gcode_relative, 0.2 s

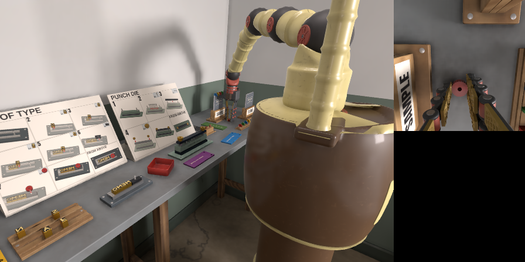R 601 -533 877, 0 0 -100, -100 -7 0, 23. Base. Camera -107 710 1332, 57 -73 -36, -78 -62 2

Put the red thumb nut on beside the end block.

G91 G1 X-0.3 Y0.9 Z24.8 A-0.6 B-0.3 C0.3 S13.8
